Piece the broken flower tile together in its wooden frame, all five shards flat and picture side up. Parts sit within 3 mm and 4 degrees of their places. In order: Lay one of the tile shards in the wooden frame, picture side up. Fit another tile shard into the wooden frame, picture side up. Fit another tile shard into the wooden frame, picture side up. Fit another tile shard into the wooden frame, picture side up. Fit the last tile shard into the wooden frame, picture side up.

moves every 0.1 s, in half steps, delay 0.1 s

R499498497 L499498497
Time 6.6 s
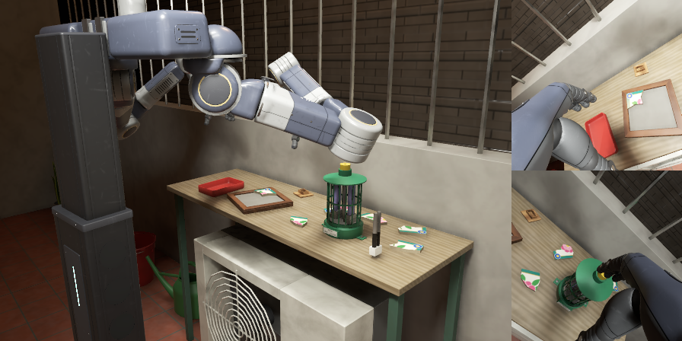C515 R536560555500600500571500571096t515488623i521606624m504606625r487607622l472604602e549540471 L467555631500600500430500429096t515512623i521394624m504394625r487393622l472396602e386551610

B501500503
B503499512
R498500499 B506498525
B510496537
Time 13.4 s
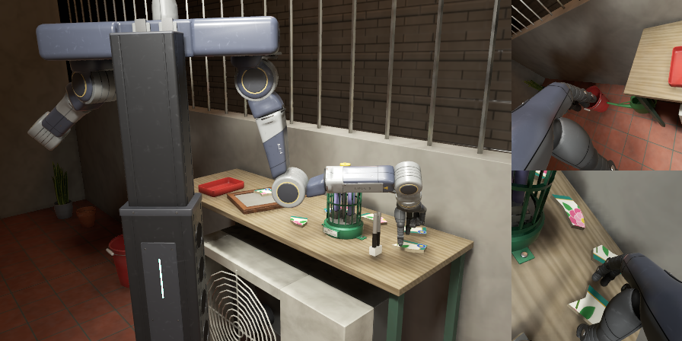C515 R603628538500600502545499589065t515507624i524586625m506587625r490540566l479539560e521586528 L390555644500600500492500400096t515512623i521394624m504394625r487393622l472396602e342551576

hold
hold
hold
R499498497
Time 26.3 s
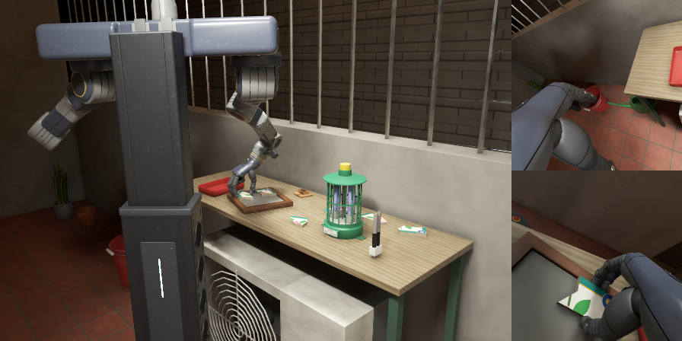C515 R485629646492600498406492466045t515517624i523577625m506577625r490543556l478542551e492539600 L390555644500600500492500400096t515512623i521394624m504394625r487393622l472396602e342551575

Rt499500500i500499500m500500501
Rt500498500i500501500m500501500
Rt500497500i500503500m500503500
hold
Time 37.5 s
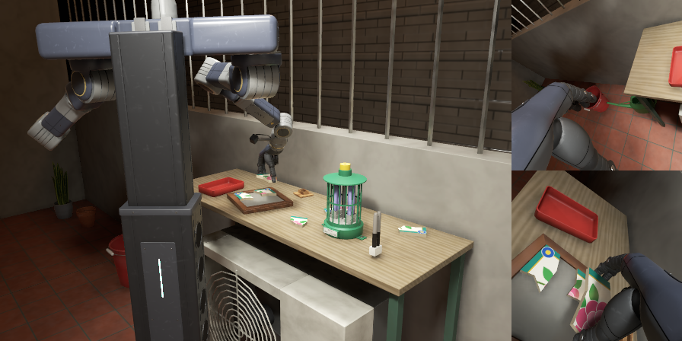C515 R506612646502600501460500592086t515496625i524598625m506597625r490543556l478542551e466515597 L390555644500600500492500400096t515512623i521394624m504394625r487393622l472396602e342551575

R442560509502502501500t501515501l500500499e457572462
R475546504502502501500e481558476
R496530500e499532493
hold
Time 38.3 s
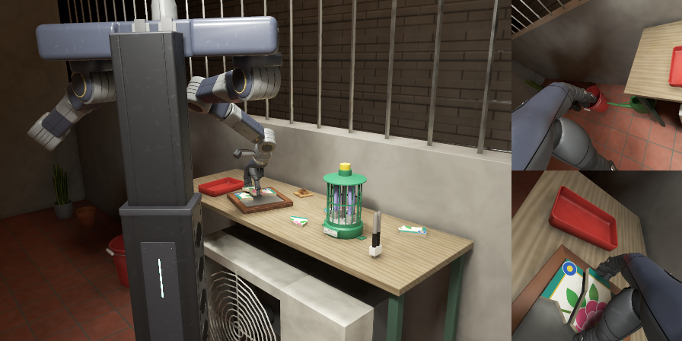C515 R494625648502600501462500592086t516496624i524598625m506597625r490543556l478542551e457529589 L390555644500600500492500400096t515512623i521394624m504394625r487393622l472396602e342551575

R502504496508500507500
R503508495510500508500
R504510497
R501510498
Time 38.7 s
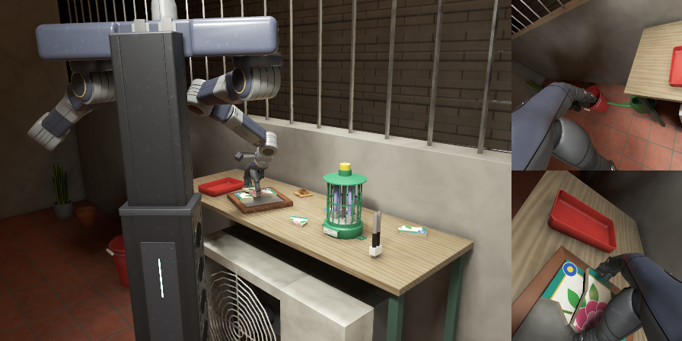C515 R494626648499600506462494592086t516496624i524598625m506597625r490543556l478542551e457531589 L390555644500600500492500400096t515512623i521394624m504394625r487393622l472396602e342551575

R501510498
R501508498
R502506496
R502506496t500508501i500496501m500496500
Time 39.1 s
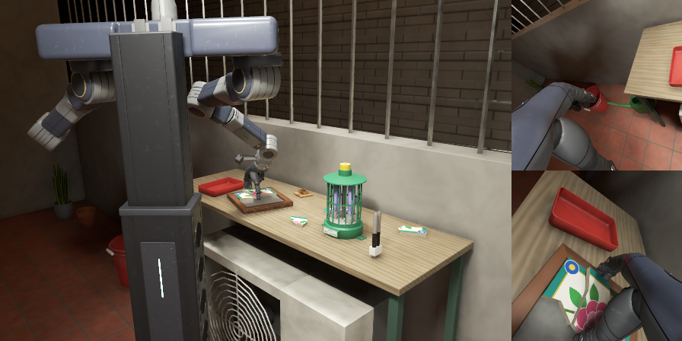C515 R494628648499600507462493592086t515496624i524597625m506597625r490543556l478542551e458533589 L390555644500600500492500400096t515512623i521394624m504394625r487393622l472396602e342551575

Rt501500500i501500500m500501500
Rt500498500i500502500m500502500
Rt500497500i500503500m500503500
Rt500497500m500503500
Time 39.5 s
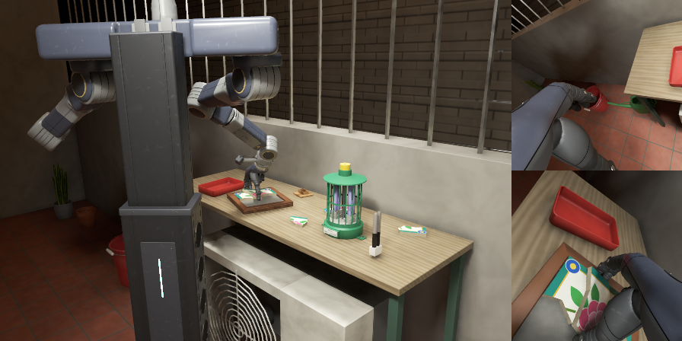C515 R494629648499600506462494592091t516494624i524600625m506599625r490543556l478542551e458533589 L390555644500600500492500400096t515512623i521394624m504394625r487393622l472396602e342551575

Ri500502500
Rt500499500r500498504l500499503
Rr500499503
Ri500499500r500498507l501498506
Rt500501500r500500504l501499503
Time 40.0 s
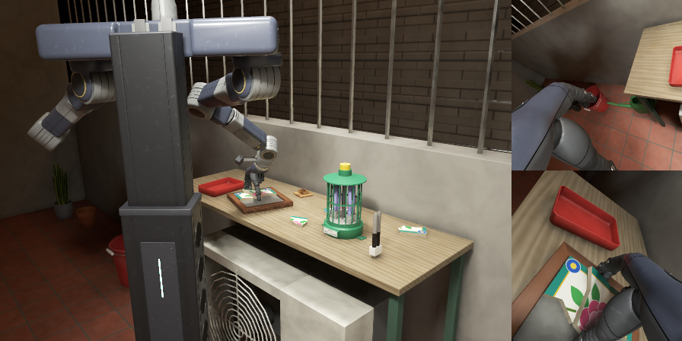C515 R494629648499600506462494592095t516491624i524602625m506601625r490542558l478541553e458533589 L390555644500600500492500400096t515512623i521394624m504394625r487393622l472396602e342551575

Rr500499503
Rr500500502l500500502
Rr500500502
Rr500500502
Rr500500502l501500502
R504500497
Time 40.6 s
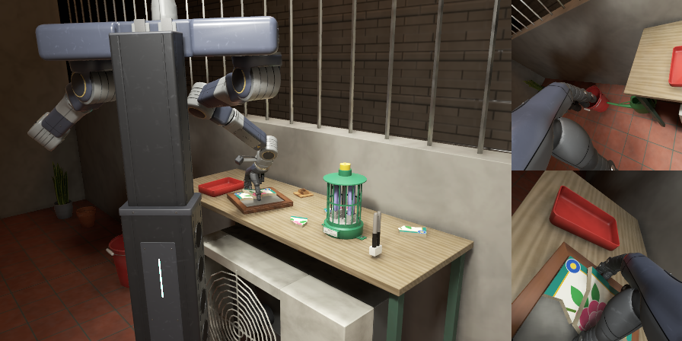C515 R494629648499600506462494592094t516492624i524601625m506601625r490541564l478539558e458533589 L390555644500600500492500400096t515512623i521394624m504394625r487393622l472396602e342551575

Rr500499501
Rr500499501
hold
hold
R501482498t499501500i500499500m500499500
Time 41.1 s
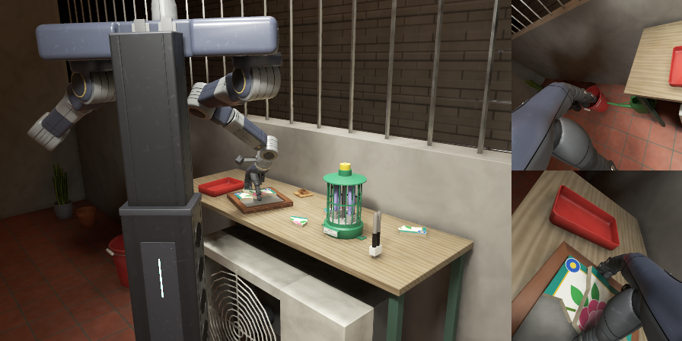C515 R495629648499600506462493592094t516492624i524601625m506601625r490540566l479539559e458533589 L390555644500600500492500400096t515512623i521394624m504394625r487393622l472396602e342551575

R501466498e495474504
R501454498e493462505
R502452496
R501468498
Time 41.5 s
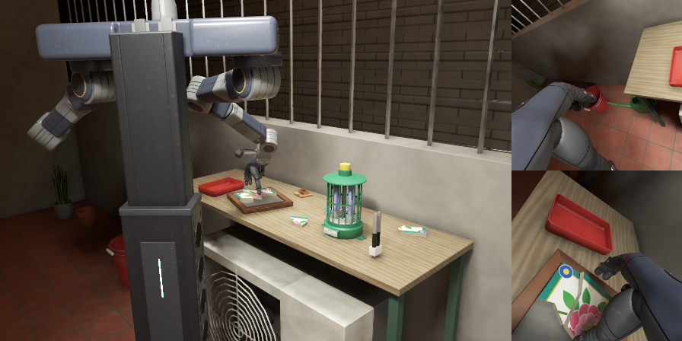C515 R495621648499600507462493592092t515493624i524600625m506601625r490540566l479539559e457528590 L390555644500600500492500400096t515512623i521394624m504394625r487393622l472396602e342551575

hold
hold
hold
Rt501500500
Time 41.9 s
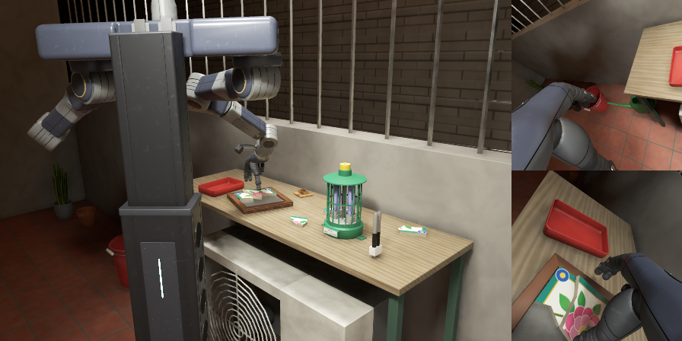C515 R495619648499600506462494592092t515494624i524600625m506601625r490540566l479539559e456526589 L390555644500600500492500400096t515512623i521394624m504394625r487393622l472396602e342551575

R502498496t517504501i501508498m500503500r500500501
Rt545535497i501520492m500513498r499500517l500498505
Rt558564480i502531483m499533492r496527548l497506528
Rt540586460i502534475m499544481r491579547l487539544
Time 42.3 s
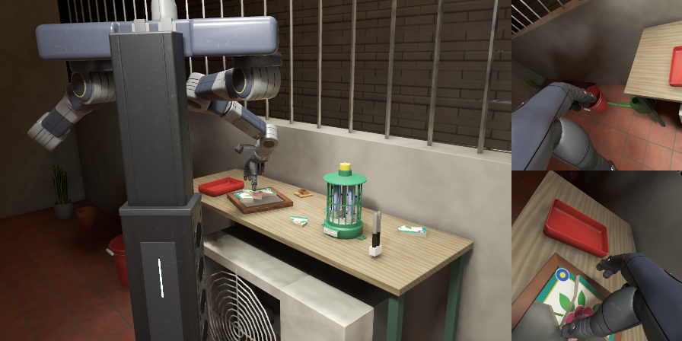C515 R495619648499600506462494592087t545509625i525613621m506609625r490539575l479538562e456526589 L390555644500600500492500400096t515512623i521394624m504394625r487393622l472396602e342551575

Rt503580453m499535483r493599517l478576526
Rt481553467m499517488r496577488l482576500
Rt485522487i500503497m499508492r500533482l493539491
Rt492504500i497493507m499499501r500510491l500509494
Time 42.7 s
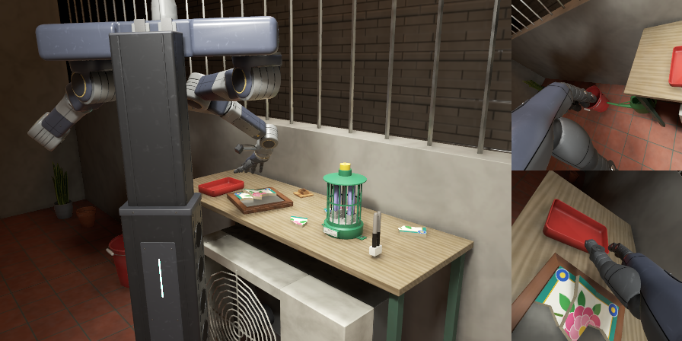C515 R495619648499600506462494592032t564598577i526642598m505649607r482637606l459613594e456526589 L390555644500600500492500400096t515512623i521394624m504394625r487393622l472396602e342551575

Rt496487509i491464526m499456520r501482511l501494504
Rt487473512i490431529m500408506r504429513l507464510
Rt476460507i494422519m502401469r507403481l516431492
Rt468457495i499439503m503437453r506423454l516434468
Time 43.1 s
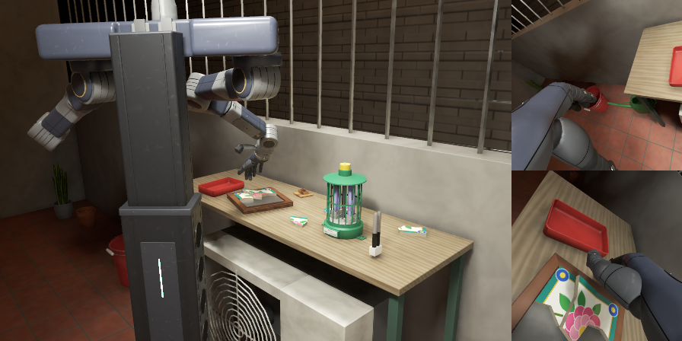C515 R495619648499600506462494592000t552583588i516594627m503583623r485595620l463593603e456526589 L390555644500600500492500400096t515512623i521394624m504394625r487393622l472396602e342551575

Rt476471492m502480466r504467452l507460460
Rt485483493i501488497m501497489l505490471
Rt494496497m500499494r500500492
R498500499t498498499m500500495r500500497l501500495
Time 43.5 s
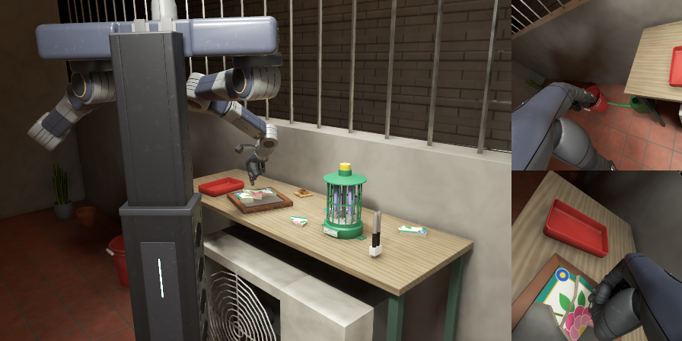C515 R495619648499600506462494592000t523546581i517550625m506543578r490540568l477539562e456526589 L390555644500600500492500400096t515512623i521394624m504394625r487393622l472396602e342551575

R493500501498500499500t498498499l501500498
R482500504496500500500
R466506508494500499500
R456514510492500498500e489496491
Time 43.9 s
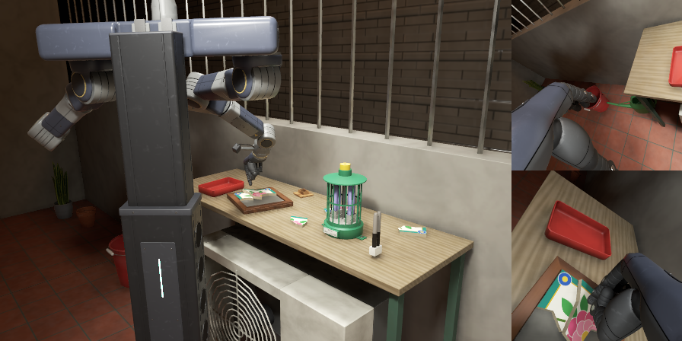C515 R492619649499600504462496592000t521544580i517548625m506544574r490540566l478539560e455525589 L390555644500600500492500400096t515512623i521394624m504394625r487393622l472396602e342551575

R469518506492500498500e498498499
R488518500
R499520497
R501520498
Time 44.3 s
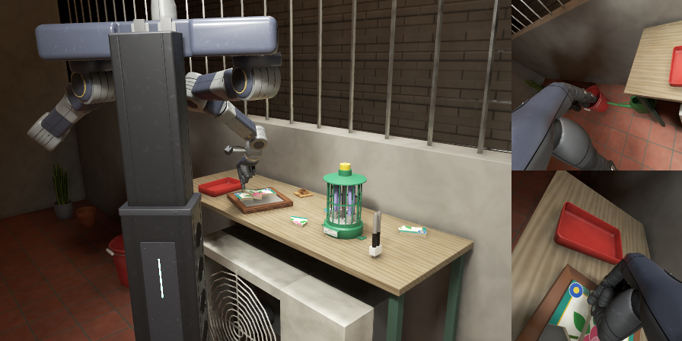C515 R486623650500600500462500593000t521544580i517548625m506544574r490540566l478539560e453525588 L389555644500600500492500400096t515512623i521394624m504394625r487393622l472396602e342551575

R503516499
R503512499e504522497
R504506500e499524493
R506500501e502518496
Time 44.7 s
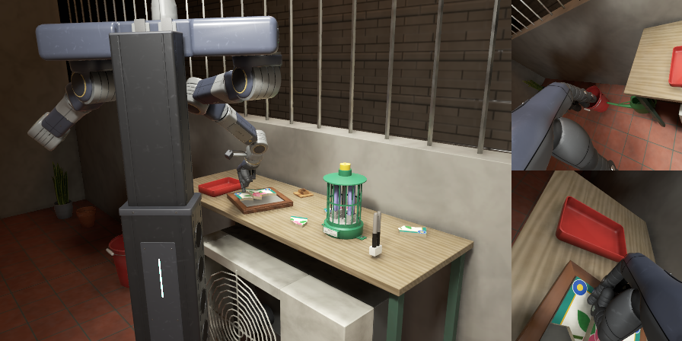C515 R486627650500600500462500593000t521544580i517548625m506544574r490540566l478539560e454529587 L390555644500600500492500400096t515512623i521394624m504394625r487393622l472396602e342551575

R506498501e503510499
hold
R503500499
hold
R500498496
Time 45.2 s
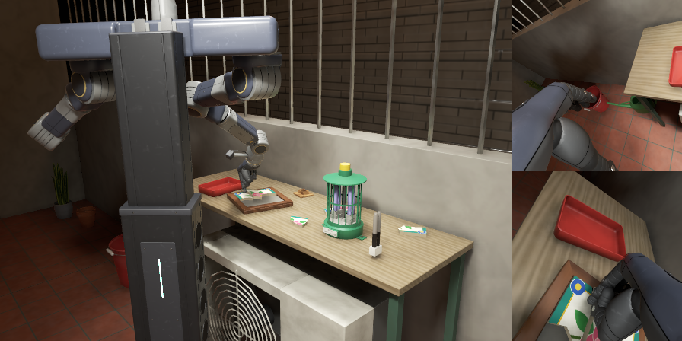C515 R487627651500600500462500592000t521544580i517548625m506544574r490540566l478539560e454532586 L390555644500600500492500400096t515512623i521394624m504394625r487393622l472396602e342551575

R498494495
R497474496
R499456497
R502468496
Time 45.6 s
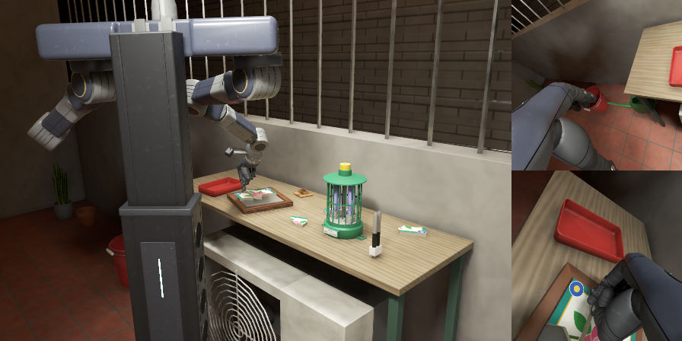C515 R486623651500600500462500592000t521544580i517548625m506544574r490540566l478539560e453530586 L390555644500600500492500400096t515512623i521394624m504394625r487393622l472396602e342551575

R502490496
R501498498
hold
hold
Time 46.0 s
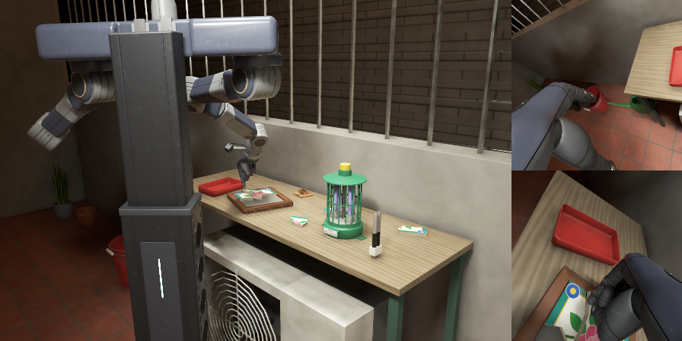C515 R486621650500600500462500593000t521544580i517548625m506544574r490540566l478539560e452528585 L390555644500600500492500400096t515512623i521394624m504394625r487393622l472396602e342551575

R502504496
R502508496
R504510497e510504508
R503510499
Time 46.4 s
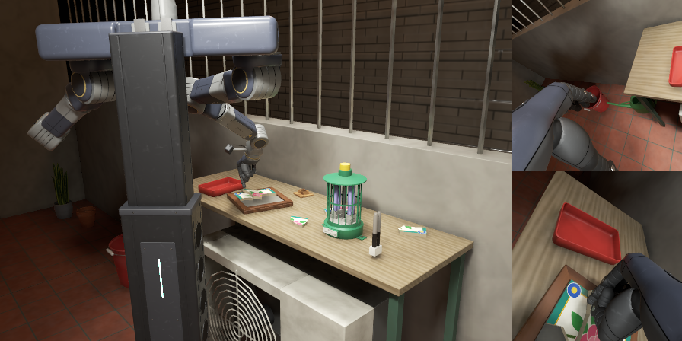C515 R486622650500600500462500592000t521544580i517548625m506544574r490540566l478539560e452529585 L390555644500600500492500400096t515512623i521394624m504394625r487393622l472396602e342551575

R501516498
R502520496
R502518496
R504512497
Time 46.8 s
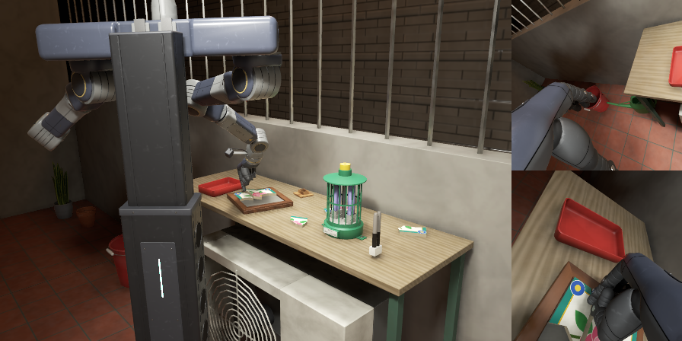C515 R486626650500600500462500592000t521544580i517548625m506544574r490540566l478539560e453531586 L390555644500600500492500400096t515512623i521394624m504394625r487393622l472396602e342551575

R504506500
R507502504
hold
R504498500
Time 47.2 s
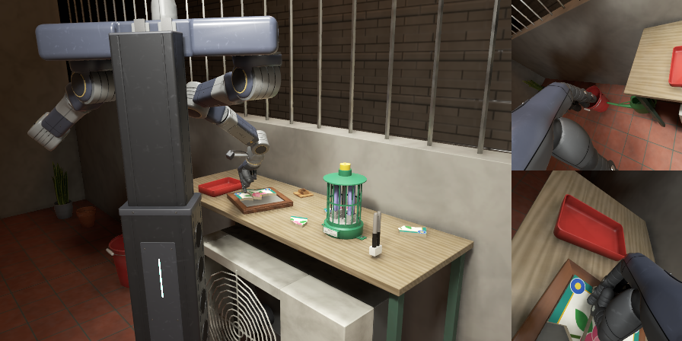C515 R487627651500600500462500593000t521544580i517548625m506544574r490540566l478539560e454532586 L390555644500600500492500400096t515512623i521394624m504394625r487393622l472396602e342551575

hold
hold
R498498495
R497494494
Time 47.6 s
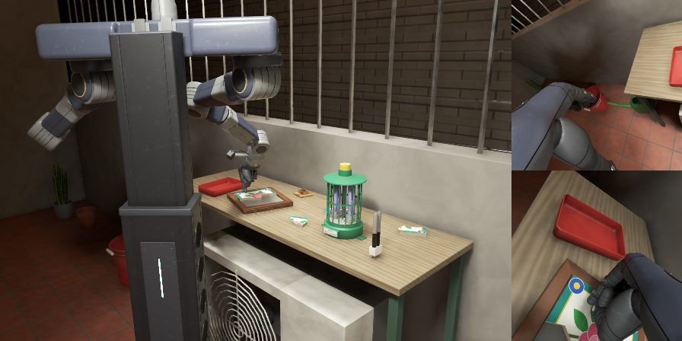C515 R487627651500600500462500593000t521544580i517548625m506544574r490540566l478539560e454532586 L390555644500600500492500400096t515512623i521394624m504394625r487393622l472396602e342551575

R498474495
R499456497e492468502
R501466498
hold
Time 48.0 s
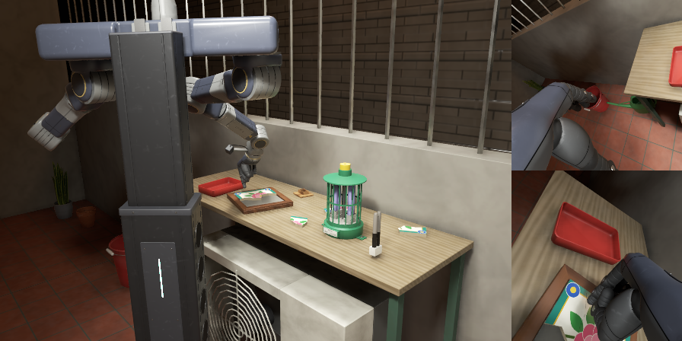C515 R486621651500600500462500593000t521544580i517548625m506544574r490540566l478539560e452529586 L390555644500600500492500400096t515512623i521394624m504394625r487393622l472396602e342551575

hold
hold
Rt500500502i499503501m500500501
Rt499499516i499517504m499501511
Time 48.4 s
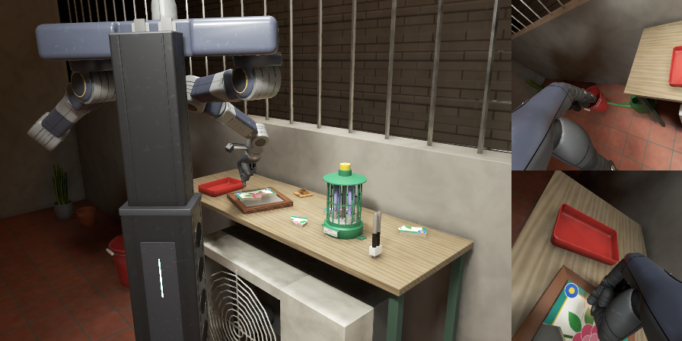C515 R487621651500600500462500593000t521544580i517548625m506544574r490540566l478539560e452527586 L390555644500600500492500400096t515512623i521394624m504394625r487393622l472396602e342551575

Rt497482538i500538504m499510532
Rt495454541i505549500m499539547
Rt495448527i504538497m500559538l501500500
Ri503523495m501552519
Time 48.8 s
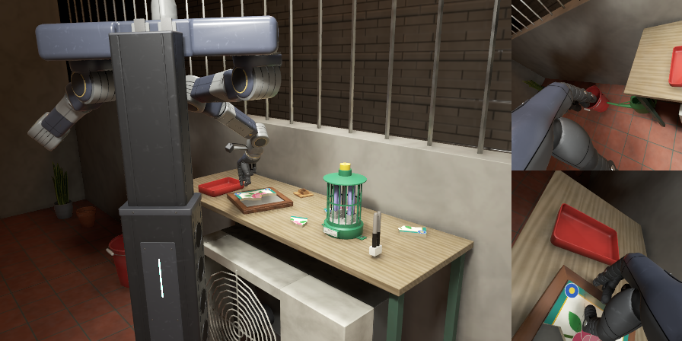C515 R487621651500600500462500593063t516508625i520595627m505576622r490540566l478539560e452527586 L390555644500600500492500400096t515512623i521394624m504394625r487393622l472396602e342551575

Rt499481499i504510497m501526504
Rm501510500
Rt500496499
hold
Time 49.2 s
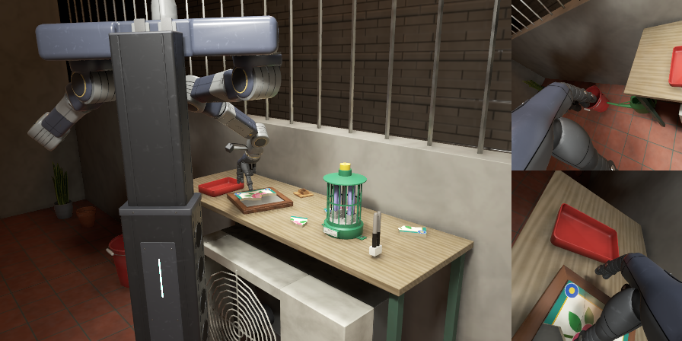C515 R487621651500600500462500592096t515489623i523602626m506605626r490540566l479539560e452527586 L390555644500600500492500400096t515512623i521394624m504394625r487393622l472396602e342551575

R507498492500506500500t500511501i500494500m500492499
R514498483502518501500t500511501i500491499m500489499
R521498470502532501500i500491500m500489500
R529498459500546500500t500504500i500498499e477482483
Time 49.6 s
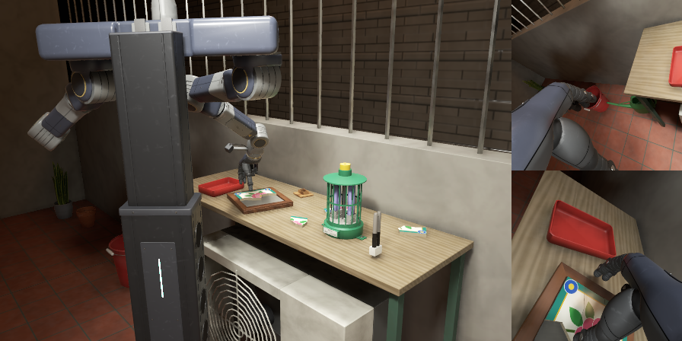C515 R489621648500600500471500596082t515498624i523594626m506597625r490540566l479539560e451527585 L390555644500600500492500400096t515512623i521394624m504394625r487393622l472396602e342551575

R535498453500554500500t500503500i500499500m500498500e475480479
R536500451501556498500t500508501i500496500m500497500r500500498l500501499e477476480
R537500450501558498500t500503500i500498500m500499500r500501500
R537498450500558500500t500508500i500496500m500496500r500501498l500500498
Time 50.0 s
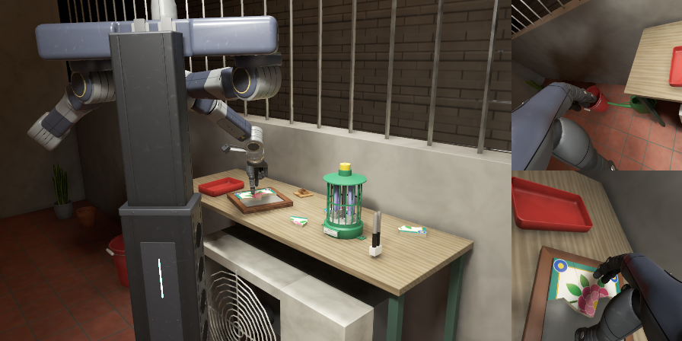C515 R497621637500600501518499598071t515505625i523590625m506592625r490540565l478539559e444522579 L390555644500600500492500400096t515512623i521394624m504394625r487393622l472396602e342551575

R537498450500558500500t500498500i500501500m500499500r500500501l501500501
R537500450500558500500
R537500450500556500500m500501500
R538500452501556498500
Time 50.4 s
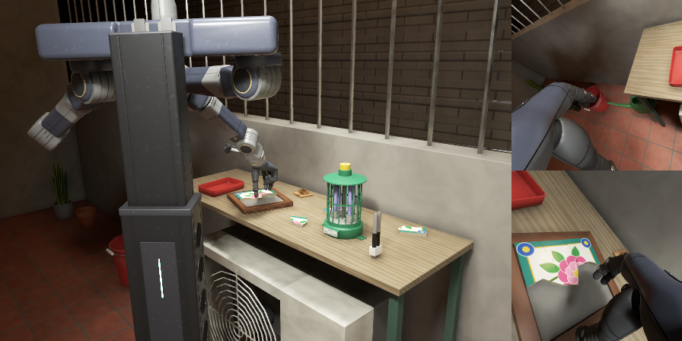C515 R504621627500600501554499584072t515504625i523591625m506591625r490540566l479539560e442518577 L390555644500600500492500400096t515512623i521394624m504394625r487393622l472396602e342551575

R539500451501558498500
R537498450500558500500
R537498450500558500500
R536500451498558499500
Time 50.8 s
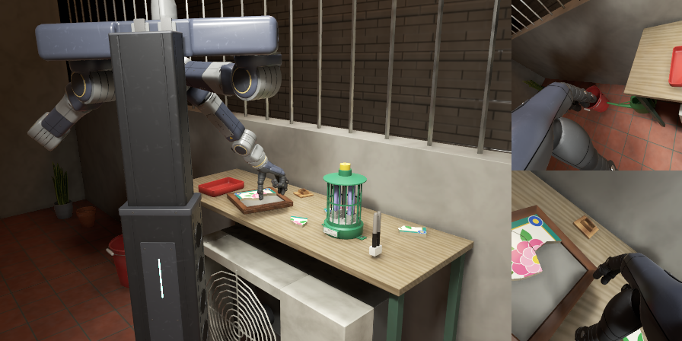C515 R512620617501600501585499552073t515503625i523591625m506591625r490540566l479539560e443513579 L390555644500600500492500400096t515512623i521394624m504394625r487393622l472396602e342551575

R536500451498558499500
R536500451500556500500e527484526
R539500451500556500500e524496522
R537500450500558500500e526498523
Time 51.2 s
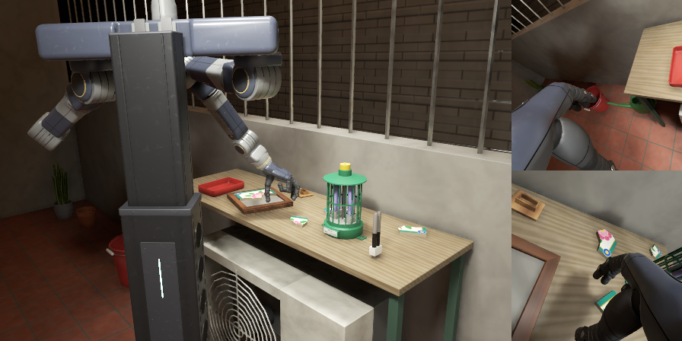C515 R519621606501600501599499510073t515503625i523591625m506591625r490540566l479539560e449508585 L390555644500600500492500400096t515512623i521394624m504394625r487393622l472396602e342551575

R536500451500558500500e531500526
R538502452500556500500
R539510451498556499500
R536522451498556499500e545520534
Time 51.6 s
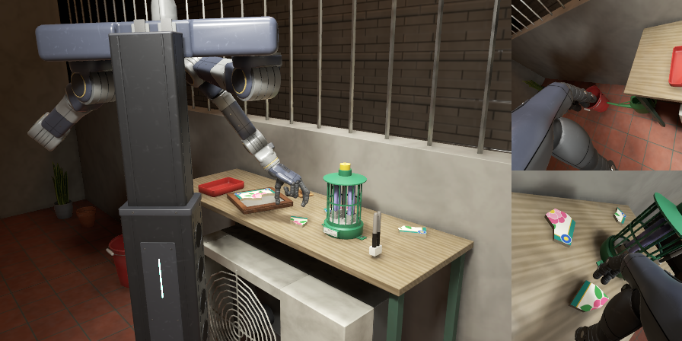C515 R527621595501600500594499466073t515503625i523591625m506591625r490540566l479539560e456508590 L390555644500600500492500400096t515512623i521394624m504394625r487393622l472396602e342551576

R528528463500544500500e535532524
R516530479500522500500e520532513
R508522490500506500500e507524504
R501508498e500510500
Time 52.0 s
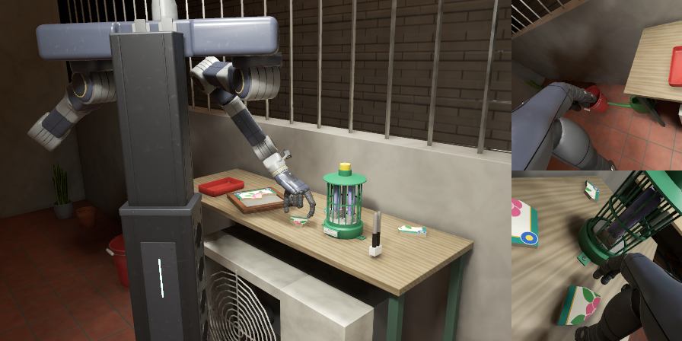C515 R532628589501600499582498443073t515503625i523591625m506591625r490540566l479539560e464515595 L390555644500600500492500400096t515512623i521394624m504394625r487393622l472396602e342551576

R501502498500500500500e500504500
Re500502500
hold
hold
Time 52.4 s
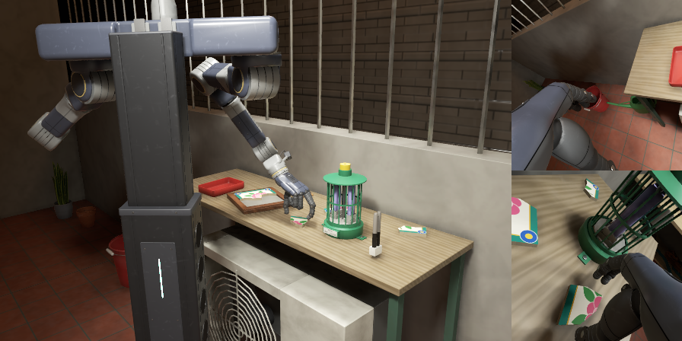C515 R532628589501600499582498442073t515503625i523591625m506591625r490540566l479539560e464515595 L390555644500600500492500400096t515512623i521394624m504394625r487393622l472396602e342551575

R501508503
R500516504502500501500t500501499i500499500m500499500
R501522503t500502500i500498500m500498500l500500499
R501524498t500501500i500497500m500497500e501528498
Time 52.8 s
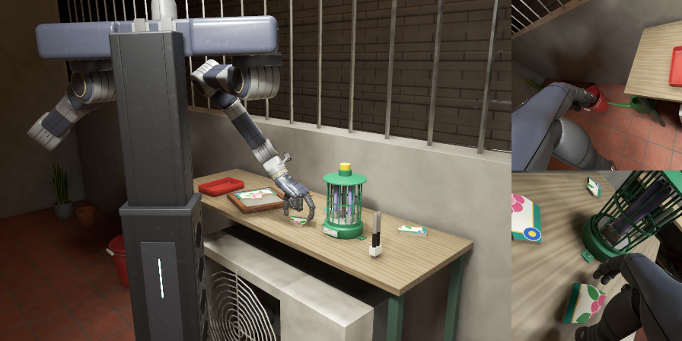C515 R532630590501600500582499442072t515503625i523591625m506591625r490540566l479539560e464517596 L390555644500600500492500400096t515512623i521394624m504394625r487393622l472396602e342551575

R501520498t500503500e497524496
R502514496t500508500i500496500m500496500r500500498l500500499e497520496
R501508498t500501500i500499500m500499500r500500499l500499500
Rr500500501l500500501
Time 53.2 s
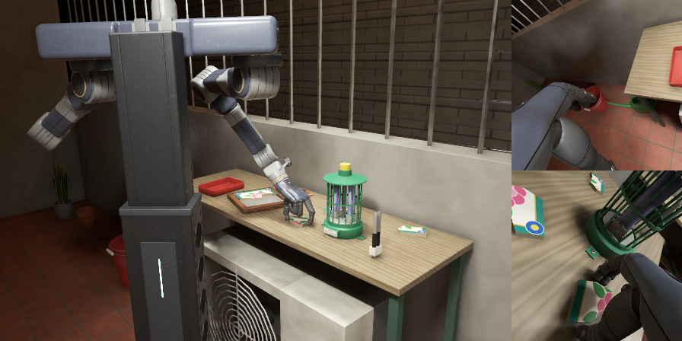C515 R532634590501600500582499443066t515506624i523587625m506587625r490540565l479539559e463521595 L390555644500600500492500400096t515512623i521394624m504394625r487393622l472396602e342551575

Rt500504500i500495500m500495500r500500501l500500501
hold
hold
Rt500505500i500495500m500502500
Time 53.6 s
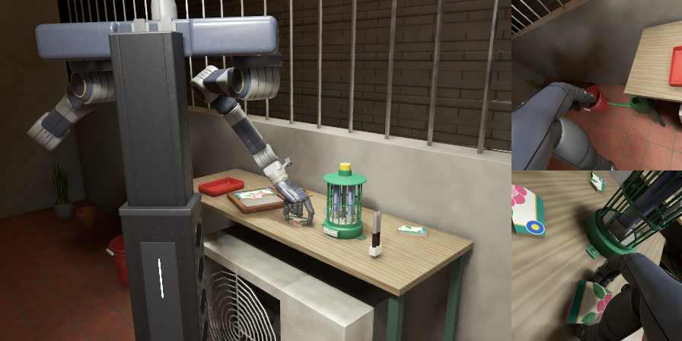C515 R532634590501600500582500443061t515507624i523583625m506583625r490540566l478539560e464521595 L390555644500600500492500400096t515512623i521394624m504394625r487393622l472396602e342551575

Ri500495500
Ri500495500
Rt500503500i500499500m500497500
Rt500509500i500498500m500493499r500500498l501500498
Rt501515499i500495499m500491498r500500497
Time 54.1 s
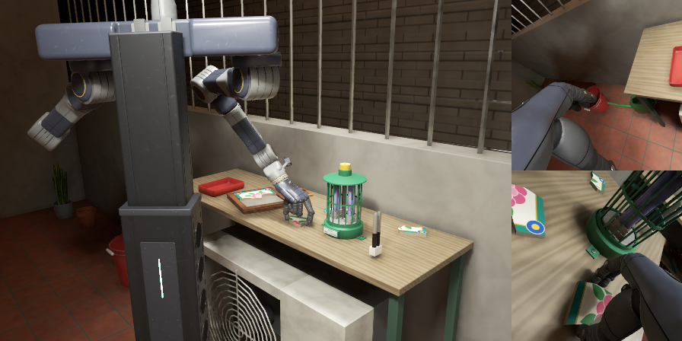C515 R532634590501600500582500442060t515507624i524580626m506585625r490540566l478539560e464521595 L390555644500600500492500400096t515512623i521394624m504394625r487393622l472396602e342551575

Rt501517499i499494499m500494499l501500497
R502500496t501517499i499493499m500494499r500500497
R502496496t501517499i499493500r500500497l501500497
R504482497i500492500r500500497e489494494
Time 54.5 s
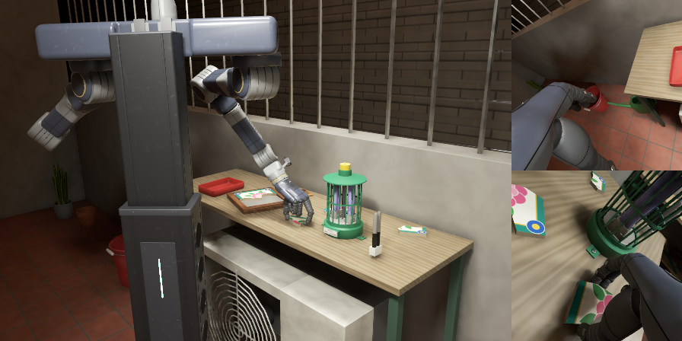C515 R532634590501600500582499442056t515509624i523579625m506581625r490540563l479539557e463521595 L390555644500600500492500400096t515512623i521394624m504394625r487393622l472396602e342551575

R504462497i500491499m500493499r500500497l500500498e482482490
R499452497r500500497l500500498e481474489
R499452497e481472489
R501466498i499492499r500501498l500501498e489478494
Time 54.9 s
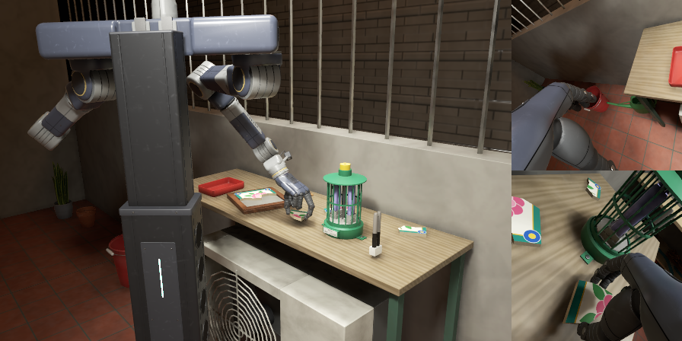C515 R532627590501600500582499443055t515509624i524579625m506581625r490540560l479539554e460517593 L390555644500600500492500400096t515512623i521394624m504394625r487393622l472396602e342551575

R503484499e498490499
hold
Rr499501499l500501499
R501500498
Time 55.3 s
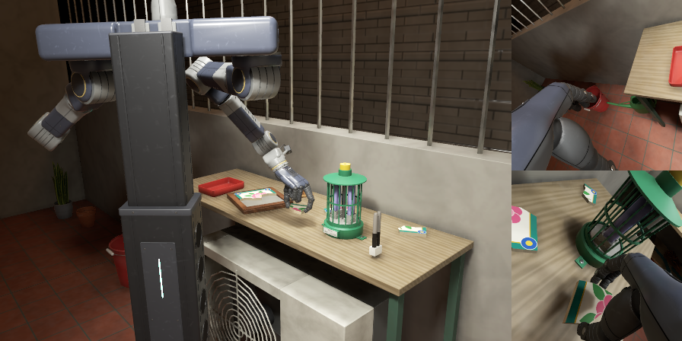C515 R532623589501600500582499443055t515509624i524579625m506581625r491540558l479540552e459514593 L390555644500600500492500400096t515512623i521394624m504394625r487393622l472396602e342551575

hold
Rr500501499l500501499
hold
R501502498
Rr500502499
